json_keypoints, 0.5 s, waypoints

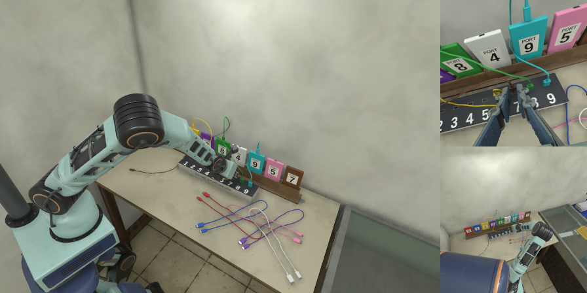R 600 -141 92, 63 14 -76, 22 -98 0, 15. Base. Camera -19 -635 865, 57 53 -62, 70 -72 3
{"arm": {"points": [524.4, -158.2, 184.2, 596.2, -124.5, 92.5, 603.7, -158.5, 92.5]}, "base": [0.0, 0.0, 0.000]}

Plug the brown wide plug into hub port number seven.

{"arm": {"points": [525.3, -155.9, 171.0, 598.7, -129.4, 79.3, 603.1, -149.0, 79.3]}, "base": [0.1, -0.1, 0.000]}
